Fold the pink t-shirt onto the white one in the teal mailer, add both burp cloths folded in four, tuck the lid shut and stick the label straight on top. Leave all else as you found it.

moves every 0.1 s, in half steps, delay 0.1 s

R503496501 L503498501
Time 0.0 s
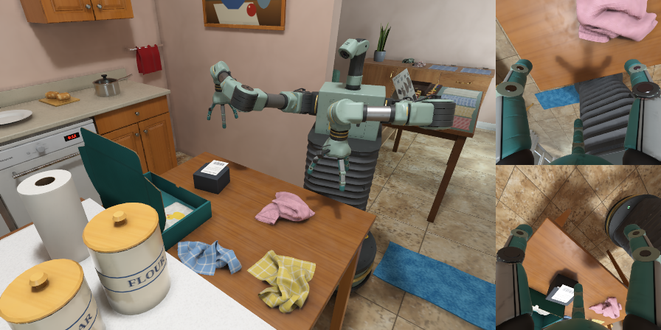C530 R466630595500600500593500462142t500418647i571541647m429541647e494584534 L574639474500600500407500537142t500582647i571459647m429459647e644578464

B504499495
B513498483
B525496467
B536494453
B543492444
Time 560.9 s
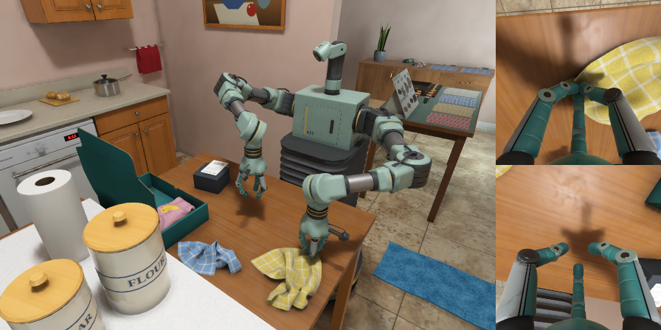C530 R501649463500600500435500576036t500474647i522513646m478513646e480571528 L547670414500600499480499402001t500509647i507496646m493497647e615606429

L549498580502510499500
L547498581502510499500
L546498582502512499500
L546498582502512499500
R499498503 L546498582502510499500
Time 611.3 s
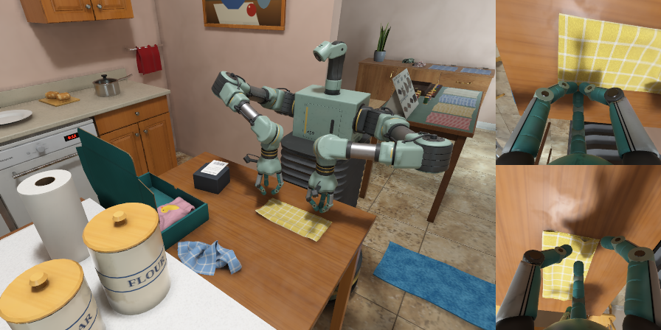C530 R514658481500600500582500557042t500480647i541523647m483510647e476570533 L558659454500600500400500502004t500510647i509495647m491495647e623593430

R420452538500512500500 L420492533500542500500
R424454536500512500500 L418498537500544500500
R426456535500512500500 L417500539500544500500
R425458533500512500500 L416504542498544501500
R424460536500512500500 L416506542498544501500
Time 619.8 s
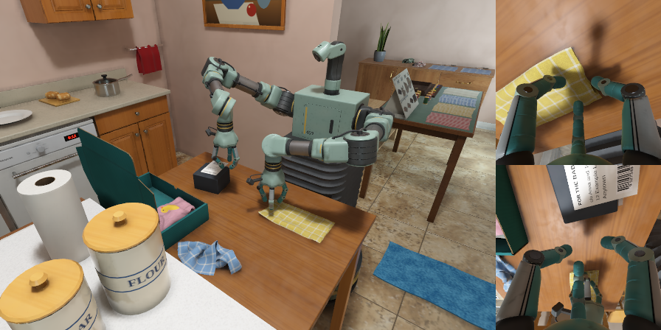C530 R476640498500600500592500538042t500480647i541523647m483510647e464563565 L519668473500600500421500561046t500531646i527485646m473485647e581596442

L487512513
L494518510
L498520505
L501520502
L502514499
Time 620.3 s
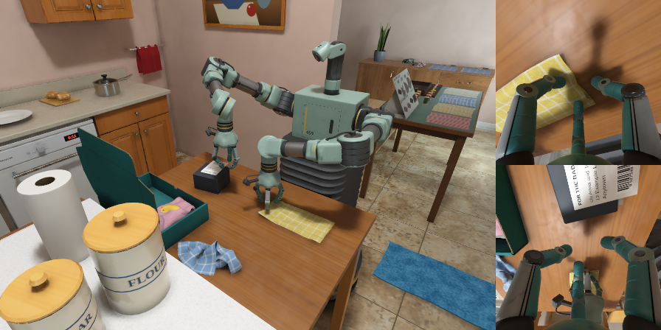C530 R476640498500600500592500538042t500480647i541523647m483510647e464563565 L516671476500600500421501561046t500531646i527485646m473484647e577598444

L503508501
hold
hold
Lt500496500i497502500m503502500
Lt500495500i496502500m504502500
hold
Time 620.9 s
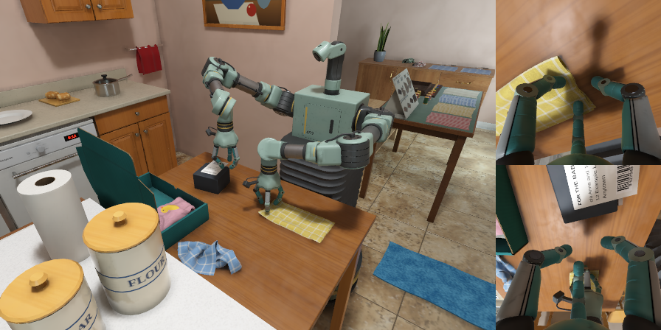C530 R476640498500600500592500538042t500480647i541523647m483510647e464563565 L516672476500600500421500561045t500531646i526485646m473485646e577599444

Lt500495500i497502500m504502500
Lt500495500i497502500m504502500
Li497502500
Lt500495500i497502500m503502500
Lt500496500i497502500m503502500
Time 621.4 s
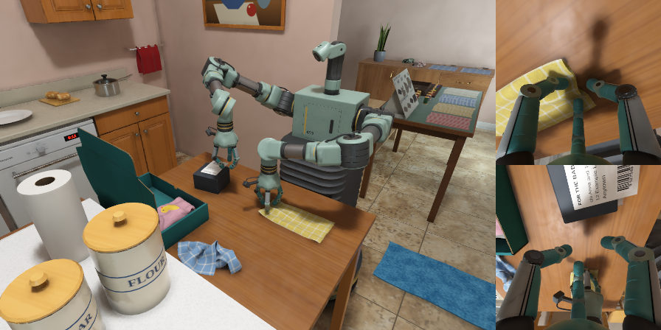C530 R476640498500600500592500538042t500480647i541523647m483510647e464563565 L516672476500600500421500561032t500523646i522488646m478487646e577599444

Lt500495500i497502500m503502500
Lt500495500i497501500m503502500
Lt500495500i497501500m503502500
Lt500495500i497501501m503502501
Lt500495500i497501501m503502501
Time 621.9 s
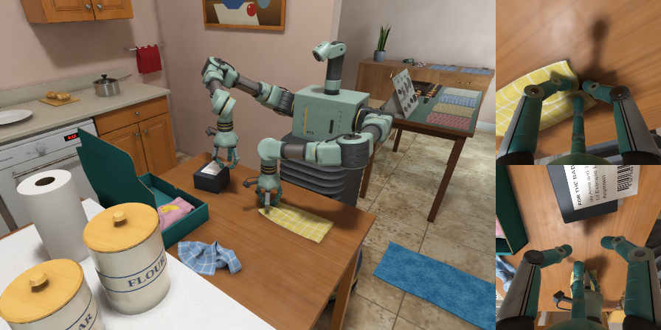C530 R476640498500600500592500538042t500480647i541523647m483510647e464563565 L516672476500600500421500561022t500515646i518490646m482490646e577599444

Lt500495500i497502500m504502500
Lt500495500i496502500m505502500
Lt500495500i496502500m505502500
Lt500495500i496502500m504502500
Lt500494500i496502500m504503500
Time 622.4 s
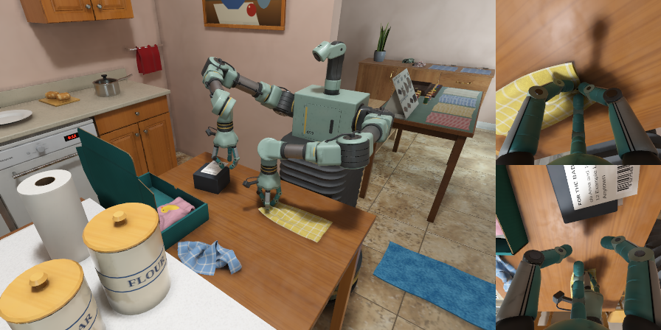C530 R476640498500600500592500538042t500480647i541523647m483510647e464563565 L516672476500600500421500561011t500508647i515492647m487492647e577599444

Lt500494499i495503500m505503500
Li500501500
Lt500498498i500501499m505503499
Lm506504499
Lt500491496i492505496m508505496
